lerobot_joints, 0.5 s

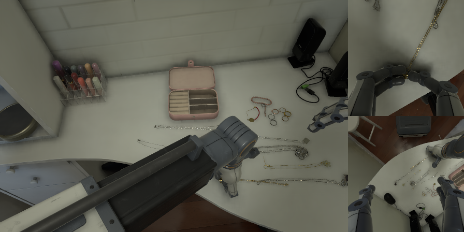R joints -4 102 202 0 -102 -86, 657 -131 303, 0 0 -100, 0 100 0, 126, tips 0 -75 146, 12 74 147, -12 74 147. L joints -13 72 151 0 -72 70, 582 47 -1, 1 0 -100, -54 -84 0, 4, tips 0 12 129, 12 -9 130, -12 -9 130. Torso joints 658. Camera 344 -22 653, 41 40 -82, 63 -77 -6
{"right_j1.pos": -3.7, "right_j2.pos": 102.1, "right_j3.pos": 202.0, "right_j4.pos": 0.0, "right_j5.pos": -102.2, "right_j6.pos": -86.3, "right_grip.pos": 100, "right_thumb_x.pos": 0.0, "right_thumb_y.pos": -74.9, "right_thumb_z.pos": 145.6, "right_index_x.pos": 11.5, "right_index_y.pos": 73.6, "right_index_z.pos": 146.7, "right_middle_x.pos": -11.5, "right_middle_y.pos": 73.6, "right_middle_z.pos": 146.7, "left_j1.pos": -13.0, "left_j2.pos": 72.2, "left_j3.pos": 150.7, "left_j4.pos": 0.2, "left_j5.pos": -71.7, "left_j6.pos": 69.9, "left_grip.pos": 3, "left_thumb_x.pos": 0.0, "left_thumb_y.pos": 12.0, "left_thumb_z.pos": 129.2, "left_index_x.pos": 11.5, "left_index_y.pos": -8.8, "left_index_z.pos": 130.4, "left_middle_x.pos": -11.5, "left_middle_y.pos": -9.2, "left_middle_z.pos": 130.2, "t1.pos": 658.1}

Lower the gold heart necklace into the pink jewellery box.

{"right_j1.pos": -3.7, "right_j2.pos": 102.1, "right_j3.pos": 202.3, "right_j4.pos": 0.0, "right_j5.pos": -102.2, "right_j6.pos": -86.3, "right_grip.pos": 100, "right_thumb_x.pos": 0.0, "right_thumb_y.pos": -74.9, "right_thumb_z.pos": 145.6, "right_index_x.pos": 11.5, "right_index_y.pos": 73.6, "right_index_z.pos": 146.8, "right_middle_x.pos": -11.5, "right_middle_y.pos": 73.6, "right_middle_z.pos": 146.8, "left_j1.pos": -13.0, "left_j2.pos": 72.0, "left_j3.pos": 151.4, "left_j4.pos": 0.2, "left_j5.pos": -71.5, "left_j6.pos": 69.9, "left_grip.pos": 1, "left_thumb_x.pos": 0.0, "left_thumb_y.pos": 13.0, "left_thumb_z.pos": 129.2, "left_index_x.pos": 11.5, "left_index_y.pos": -0.8, "left_index_z.pos": 130.2, "left_middle_x.pos": -11.5, "left_middle_y.pos": -9.2, "left_middle_z.pos": 131.2, "t1.pos": 657.9}
